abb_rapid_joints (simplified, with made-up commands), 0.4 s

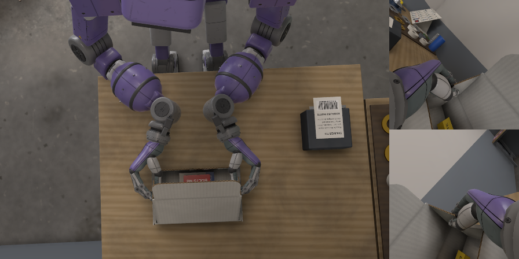R joints 35 18 -43 109 -62 -67 163, 555 -112 922, 95 30 -7, 30 -95 1, 0, tips 15 38 124, 21 53 126, 3 53 125, -12 52 121. L joints 29 11 -34 108 -67 -58 159, 555 110 920, 95 -30 -7, -30 -95 0, 0, tips 16 -40 123, 21 -52 125, 5 -53 125, -11 -52 121. Torso joints 422. Base. Camera 508 2 2057, -10 0 -99, 5 100 -1
T_ROB_R: MoveAbsJ [35.2,18.3,-42.6,108.6,-62.0,-67.5,163.0], v10, fine, tool0;
T_ROB_R: g_MoveTo 0.1;
T_ROB_R: Set_thumb [15.0,37.9,124.4];
T_ROB_R: Set_index [21.0,52.9,125.7];
T_ROB_R: Set_middle [2.6,53.1,125.1];
T_ROB_R: Set_ring [-12.4,52.1,121.0];
T_ROB_L: MoveAbsJ [29.1,10.5,-33.5,108.0,-66.8,-57.8,158.8], v10, fine, tool0;
T_ROB_L: g_MoveTo 0.0;
T_ROB_L: Set_thumb [16.2,-40.3,123.4];
T_ROB_L: Set_index [20.9,-52.4,124.5];
T_ROB_L: Set_middle [5.4,-53.2,124.5];
T_ROB_L: Set_ring [-11.4,-52.1,120.6];
Set_torso [422.4];
Set_base [0.0,0.0,0.0];

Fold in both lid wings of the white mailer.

T_ROB_R: MoveAbsJ [33.3,19.4,-42.4,112.7,-60.7,-68.1,160.2], v50, fine, tool0;
T_ROB_R: g_MoveTo 2.8;
T_ROB_R: Set_thumb [14.8,35.1,123.7];
T_ROB_R: Set_index [20.8,56.7,124.9];
T_ROB_R: Set_middle [2.1,57.7,124.6];
T_ROB_R: Set_ring [-12.7,56.3,120.5];
T_ROB_L: MoveAbsJ [29.3,10.6,-33.6,107.8,-65.5,-57.5,157.9], v10, fine, tool0;
T_ROB_L: g_MoveTo 0.4;
T_ROB_L: Set_thumb [18.2,-76.3,103.4];
T_ROB_L: Set_index [19.3,-31.8,114.3];
T_ROB_L: Set_middle [5.0,-40.9,118.0];
T_ROB_L: Set_ring [-11.4,-45.1,116.6];
